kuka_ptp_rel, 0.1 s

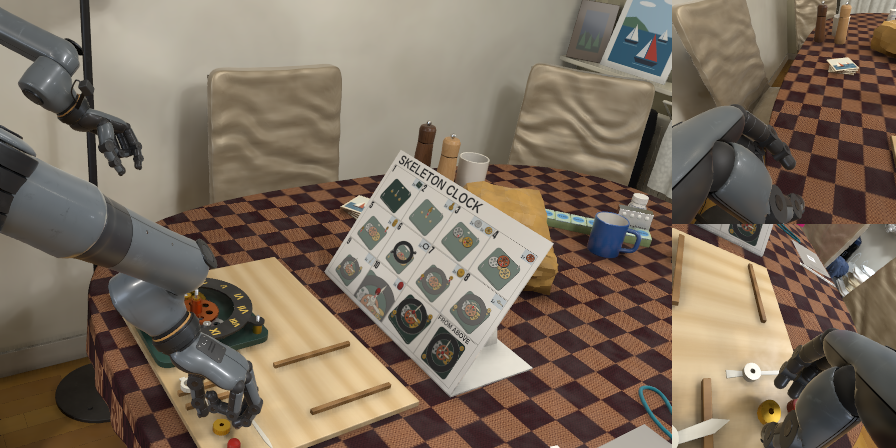R joints 90 113 -126 126 -144 50 -77, 381 -438 48, 0 0 -100, 72 -69 0, 36, tips 17 21 124, 26 73 124, 6 73 124, -13 40 66. L joints 75 94 -82 131 -127 46 -65, 496 167 175, 18 -51 -84, -87 -48 10, 13, tips 16 -26 123, 25 -67 125, 6 -43 74, -13 -40 67. Torso joints 618. Base. Camera -12 -1092 736, 59 68 -44, 79 -61 11

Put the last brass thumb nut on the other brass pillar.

R: PTP_REL {A1 -0.01, A2 -0.01, A3 0.02, A4 -0.05, A5 0.03, A6 -0.02, A7 -0.04}
L: GRIP(13.5)
